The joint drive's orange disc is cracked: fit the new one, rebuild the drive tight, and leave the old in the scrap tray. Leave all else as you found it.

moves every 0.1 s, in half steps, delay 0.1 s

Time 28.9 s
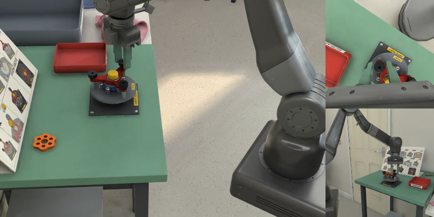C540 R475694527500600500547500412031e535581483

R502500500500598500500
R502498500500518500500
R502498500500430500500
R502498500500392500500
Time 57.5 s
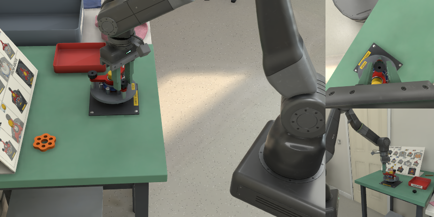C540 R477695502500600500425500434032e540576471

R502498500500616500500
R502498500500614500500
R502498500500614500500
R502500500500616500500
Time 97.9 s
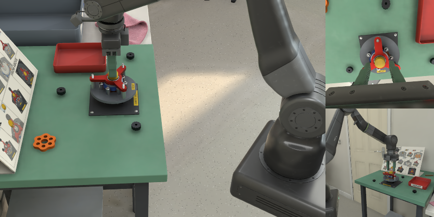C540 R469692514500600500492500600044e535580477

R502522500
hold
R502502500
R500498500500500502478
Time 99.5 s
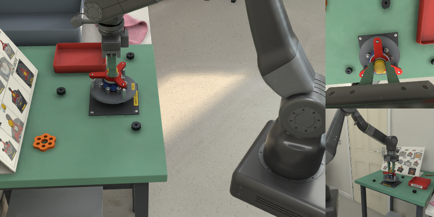C540 R469691514500600500492500600027e535580477

R502456500
R502456498500498500500
R508458475500484500500
R514462447500468500500
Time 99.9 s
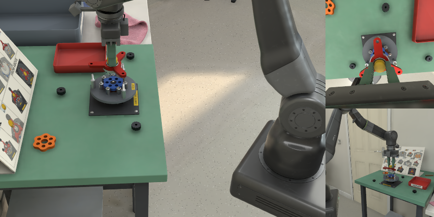C540 R469681512500600500487500599027e541576474

R522476420500458500500
R526490401500454498500
R527498395498452500500
R527502395498452500500
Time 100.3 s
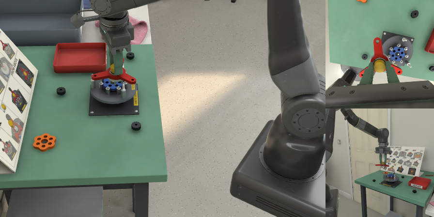C540 R474678491500600501454500589027e550572466

R527516397500452500500
R524534403500452500500
R521558422498452500500
R516580443498454498500
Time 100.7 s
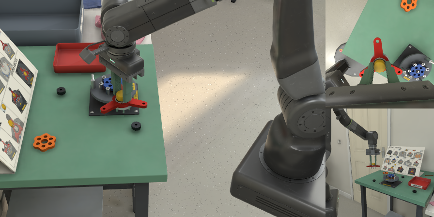C540 R479684472500600501428499569027e553571460

R509588466498456500500
R506584485500462500500
R504556497500478500500
R502526500
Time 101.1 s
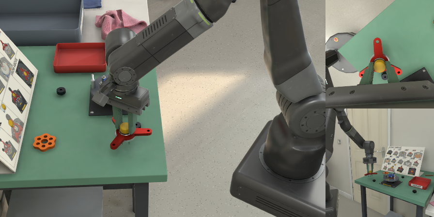C540 R481703466501600501410500544027e543575456

R502516502
R502518502500500500515
R502514502
R502506500
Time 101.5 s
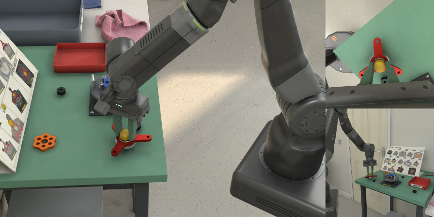C540 R480707466501600500410500543027e539577456

hold
hold
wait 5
R503500504
hold
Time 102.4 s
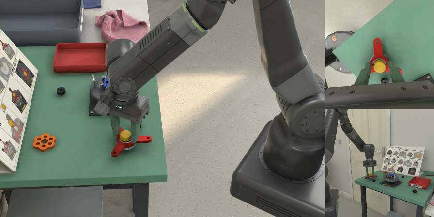C540 R480708466501600500410500543042e538577456

hold
hold
R500484500
R500466502500504500478
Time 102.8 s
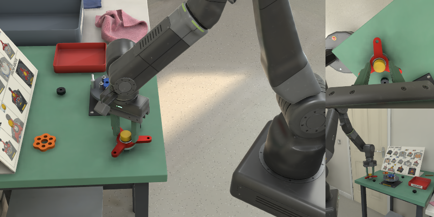C540 R481707466501600500410500543042e538577456

R503442508500520500500
R503424518500536502500
R502426542500546500500
R500442567500548500500
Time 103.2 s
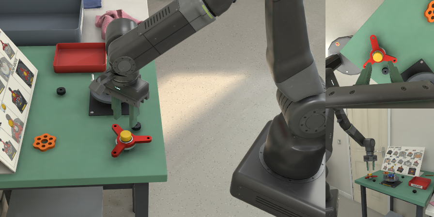C540 R480694469500600500420500560027e547573457

R498466583500548500500
R497484591500550500500
R498496595500550500500
R498498595500550500500
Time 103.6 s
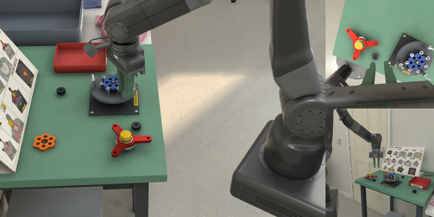C540 R480687488500600500448500585020e550572464

R498498595502550500500
R499502591502548500500
R499518573500542500500
R499534551500534500500
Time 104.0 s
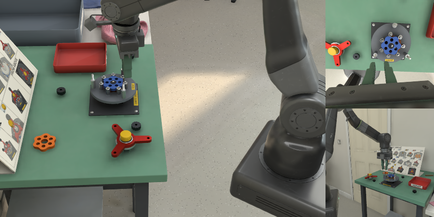C540 R479689510500600499487501599020e544575474

R502542524502520500500
R501542506
R502526500
hold
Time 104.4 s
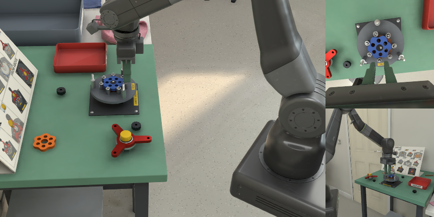C540 R479697513501600500496500600020e539578476

hold
hold
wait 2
R502504498
R502510498
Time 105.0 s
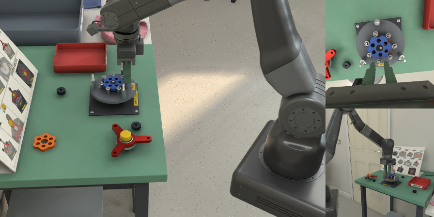C540 R479697513500600500495500600020e539578477

R502522498
R504530499
R502520500
hold
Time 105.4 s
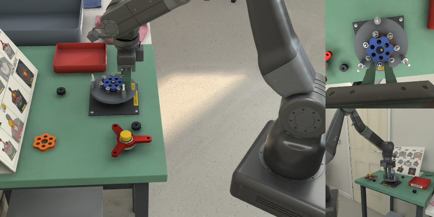C540 R479703513500600500495500600020e536579477

hold
R502498500500500500488
R502500500
hold
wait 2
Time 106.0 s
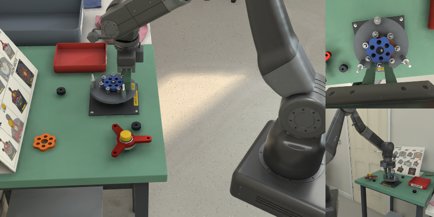C540 R479703513500600500495500600011e535580478

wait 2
R502498500500500500497
R502498500500500500497
R502498500500500500497
R502498500500500500497
R502496500500500502497
R502484500500500502497
R504470497500500500497
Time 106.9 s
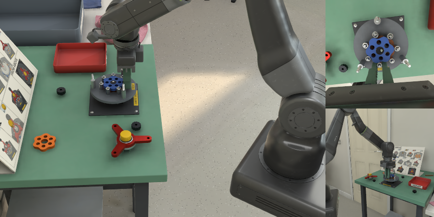C540 R479702513500600500495500600011e536579477

R502460498500500500497
R502456500500500500497
R502456500500500500504
R500456498
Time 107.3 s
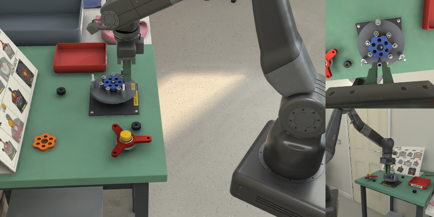C540 R479693513500600500495500600011e541576476

R493458483500496500500
R482462462500490500500
R471476438500486500500
R462492423500486500500
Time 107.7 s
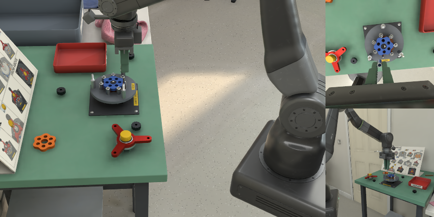C540 R476685507500600500490500600011e544575471

R457498415500484500500
R455502416498484500500
R457510417498484500500
R460522421500484500500
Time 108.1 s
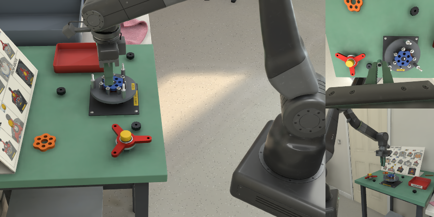C540 R467685491500600500480500598011e541576466

R467542428500484500500
R471560442498484502500
R480574461498484502500
R491582477498486500500
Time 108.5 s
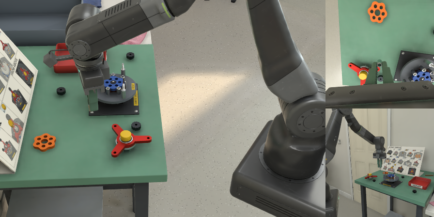C540 R459694475501600501468500595011e532580460

R499574490500488500500
R502556498500490502500
R504538501
R502524502500498500513
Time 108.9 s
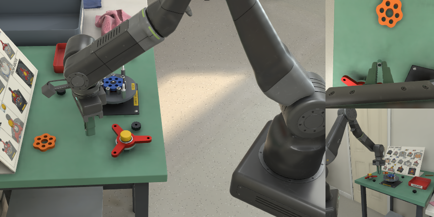C540 R457712472500600500459500591011e521588458

R502514500500500500500
R502506500
hold
hold
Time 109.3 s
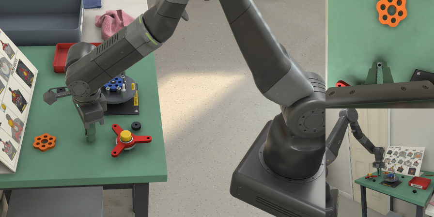C540 R457714472500600500458500591011e520589458

hold
hold
hold
hold
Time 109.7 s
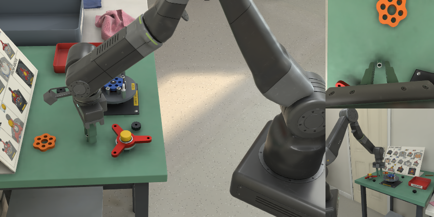C540 R457715472500600500459500591024e520589458

R502474502
R502446502500496500539
R505420505500472500500
R506408515500446500500
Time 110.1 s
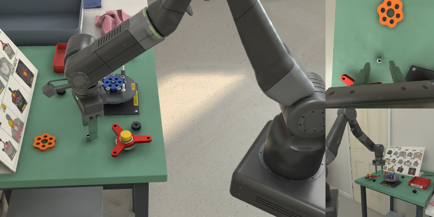C540 R457707472500600500455500589056e523586458

R513412536500434500500
R523426559500430500500
R530452578500430500500
R534474592500430500500
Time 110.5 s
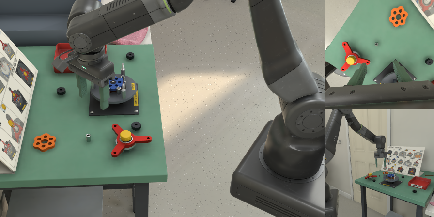C540 R461689482500600500417500556063e534579462

R535490598500430500500
R532500594500432500500
R528516577500438500500
R520532556502448500500
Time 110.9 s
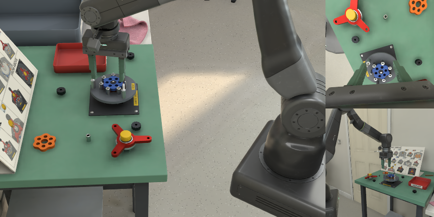C540 R468688502500600499400500507063e538577470

R512542529502470500500
R505544507
R502526500
R502508500
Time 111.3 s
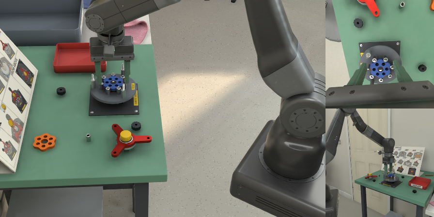C540 R469697508500600500401500488063e534580475

hold
hold
R502502500
R502508498500498500500
R502516498
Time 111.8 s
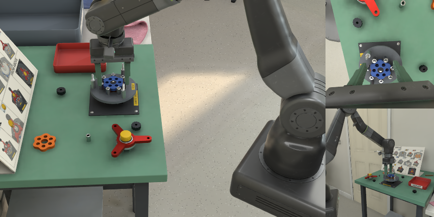C540 R470698508500600500401500488063e533580475

R504522499
R504516501
R502506502
R500500502
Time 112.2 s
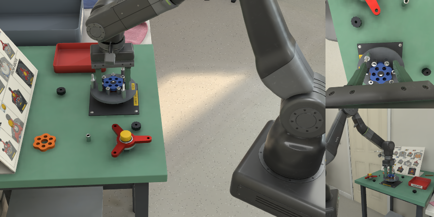C540 R470702508500600500401500487063e531582475

R502500502500500500484
hold
R502498500
hold
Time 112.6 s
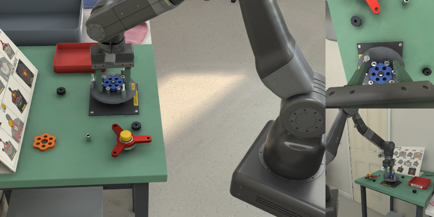C540 R470702508500600500401500487063e531582476

hold
hold
R502498500500500500493
R502498500500500500504
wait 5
R502496498
R502490498
R502476500
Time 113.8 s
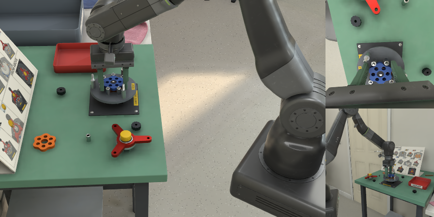C540 R470701508500600500401500487053e531582475

R502462500
R502456500
R498456498500502500500
R482456490500510500500
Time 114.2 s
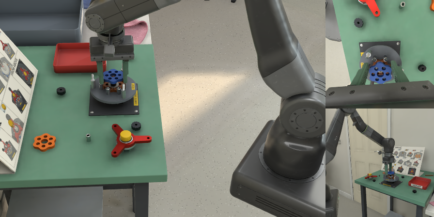C540 R470694508500600500401500487053e536579474

R461460480500516500500
R436476467500520500500
R419494457500524500500
R412504454500526500500
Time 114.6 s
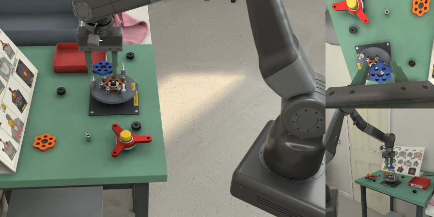C540 R461687504500600500400500498053e533580472

R413512456500526502500
R423534461500524502500
R436558467500524502500
R456578478500526502500
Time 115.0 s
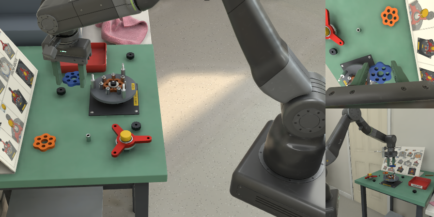C540 R442691494501600500402501518053e519589469

R478586487500524502500
R493578497498520502500
R502562500498516500500
R504542501500508500500
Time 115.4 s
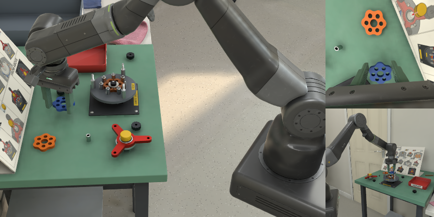C540 R435709491500600500406500535053e509599468

R504526501500502502510
R502512500500500502507
R502506500
hold
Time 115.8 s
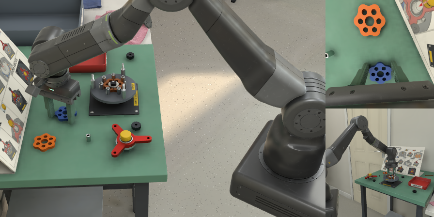C540 R435716491500600500408500539059e506602468

R502498502
hold
hold
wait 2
R502488500
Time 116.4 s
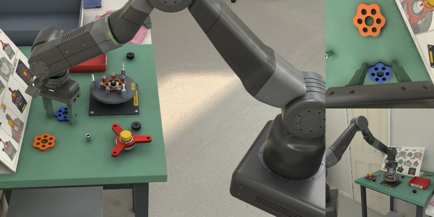C540 R435716491500600500408500539060e506602468

R502474500500500500473
R504448501500502500500
R507424503500506500500
R516410510500506500500
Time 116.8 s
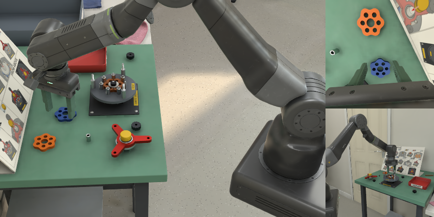C540 R435706491500600500409500541059e510597468

R527410518500506500500
R547424531500506500500
R565442543500506498500
R576466551500506498500
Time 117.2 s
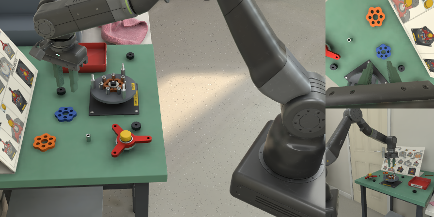C540 R443690496500600500410500544033e519589469

R583484554500506500500
R585494556500506500500
R583500554500506500500
R565516545500506500500
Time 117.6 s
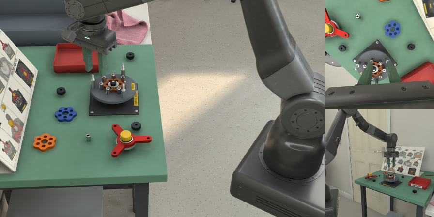C540 R461687508500600500412500548033e531581474

R547532531
R524544515
R508542503
R504526499
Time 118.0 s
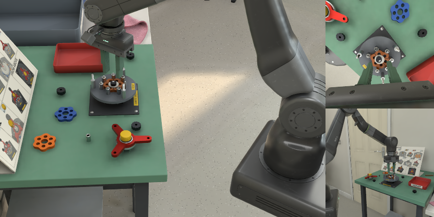C540 R469695514500600500413500550033e534580477

R502506500
R502498500500502500500
hold
hold
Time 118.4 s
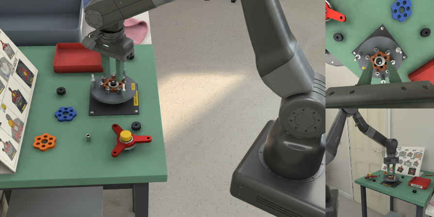C540 R469697514500600500414500551033e532581478

R502504498
R502508498
R500520498
R500528500
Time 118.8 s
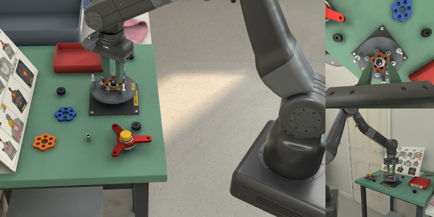C540 R469700514500600500414500551033e531582478

R502522500
R504508499
hold
hold
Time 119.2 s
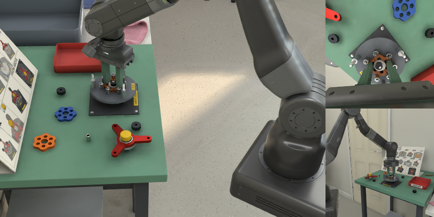C540 R469703514500600500414500551033e529583479

R502500500500500500490
hold
R502498500
hold
hold
R502498500500500500495
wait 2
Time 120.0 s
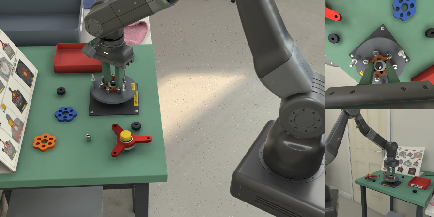C540 R469703514500600500414500551028e529583479

R502478500
R502458500
R502448500
R503446504500506500500
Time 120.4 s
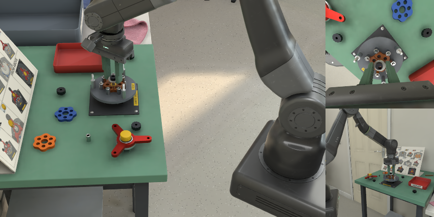C540 R469696514500600500414500551028e533581477

R507450521500540500500
R515458544500576500500
R522476567500598500500
R528492581500606500500
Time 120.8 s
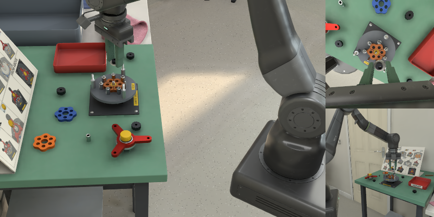C540 R471687521500600500441500580028e537579479

R529506587500610500500
R529516585500610500500
R525536575502610500500
R521554562502610500500
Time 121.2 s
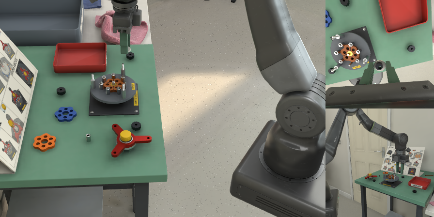C540 R477690540500600499521501598028e537581488

R514574538500610500500
R507584517500608500500
R503578504502594500500
R502562500502576500500
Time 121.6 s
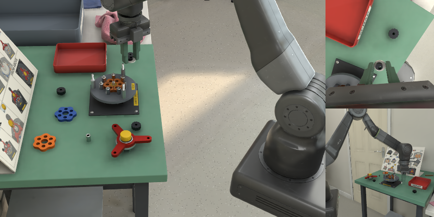C540 R479709547500600500590500544028e529590497

R502542500500544500500
R502526500500514502510
R502514498500502502508
R502506498
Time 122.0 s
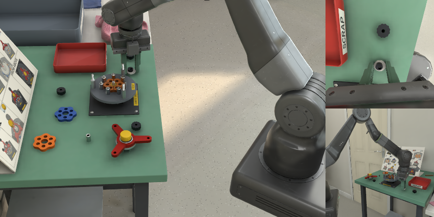C540 R479716547500600500597500525028e526593499

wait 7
R502500498
hold
hold
R500498498
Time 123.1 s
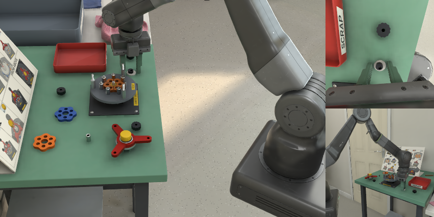C540 R479716547500600500597500525036e525593499

hold
R502496498
R502486500
R502470500500502500527
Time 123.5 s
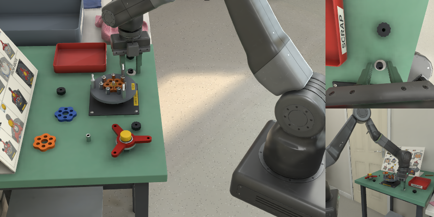C540 R479715547500600500597500525036e526592499

R502444500500514500500
R502422498500526500500
R499408490500534500500
R495408479500538500500
